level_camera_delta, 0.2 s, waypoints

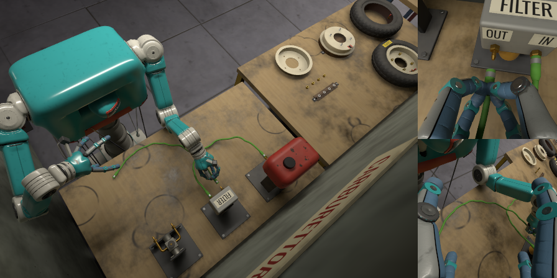R -287 856 328, 48 56 67, 78 8 -62, 126, tips 0 -73 123, 72 0 123, 0 72 123, -72 0 123. L 122 1065 316, 52 69 -51, -14 -52 -85, 3, tips 0 5 117, 5 0 117, 0 -11 121, -13 0 122. Base. Camera 1164, 9 90 42, 100 -9 0

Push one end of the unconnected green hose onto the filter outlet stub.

R500500500 L501499498500500499497t500481484i471500472m500537464r538500463
